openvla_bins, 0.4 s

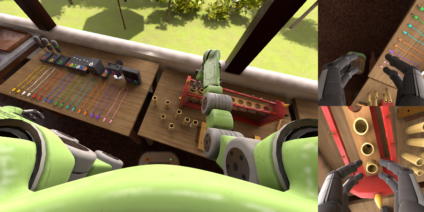R 290 -153 855, 0 46 89, -52 76 -39, 38, tips 18 -27 146, 18 27 146, -18 27 147, -18 -27 146. L -599 97 551, 0 45 89, -15 -88 45, 64, tips 18 40 147, 18 -39 146, -18 -39 146, -18 40 146. Base. Head 0 63. Camera 922, 0 -45 -89

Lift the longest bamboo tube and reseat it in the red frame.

116 131 142 128 110 91 76 128 128 128 128 128 128 128 128 128 128 128 128 128 128 128 128 128 128 130 128 128 128 128 128 128 128 128 128 128 128 128 128 128 128 128 128
